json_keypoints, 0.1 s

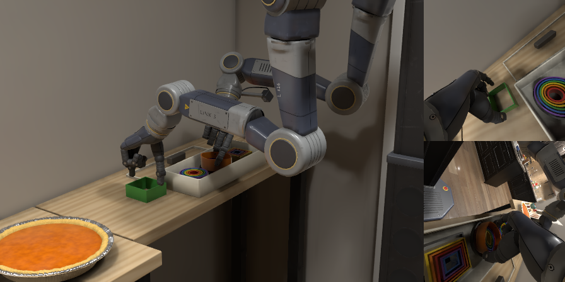R 417 -27 52, 24 22 -95, -62 78 3, 44, tips 15 6 125, 15 86 125, 7 45 62, -10 43 56, -22 42 51. L 476 175 50, 0 0 -100, -100 5 0, 50, tips 15 -2 124, 15 -92 125, 6 -44 74, -10 -40 66, -21 -39 60. Base. Camera -519 1290 611, 56 -77 -31, -81 -58 -1
{"right": {"points": [388.4, -53.6, 165.7, 436.6, -52.4, 51.2, 396.7, -2.4, 52.9], "thumb": [15.4, 6.2, 124.7], "index": [14.8, 85.6, 125.2], "middle": [6.6, 44.7, 62.4], "ring": [-10.1, 43.5, 55.8], "little": [-22.0, 41.9, 51.0]}, "left": {"points": [476.2, 175.5, 170.3, 440.7, 177.0, 50.4, 510.9, 173.5, 50.2], "thumb": [14.7, -2.2, 124.4], "index": [14.7, -91.5, 125.4], "middle": [6.5, -43.7, 74.3], "ring": [-9.9, -40.3, 65.6], "little": [-21.1, -39.0, 59.6]}, "base": [0.0, 0.0, 0.000]}

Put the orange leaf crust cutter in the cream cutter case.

{"right": {"points": [394.5, -53.0, 164.0, 432.9, -46.1, 47.9, 402.5, -7.7, 50.5], "thumb": [16.2, 18.8, 124.6], "index": [16.2, 73.8, 125.4], "middle": [6.6, 44.7, 62.3], "ring": [-10.4, 42.9, 55.9], "little": [-21.6, 41.9, 51.2]}, "left": {"points": [476.4, 175.8, 167.2, 440.8, 177.3, 47.3, 511.4, 173.8, 47.1], "thumb": [14.8, -1.9, 124.4], "index": [14.7, -91.7, 125.4], "middle": [6.5, -43.7, 74.4], "ring": [-10.0, -40.4, 65.3], "little": [-20.9, -39.0, 59.5]}}
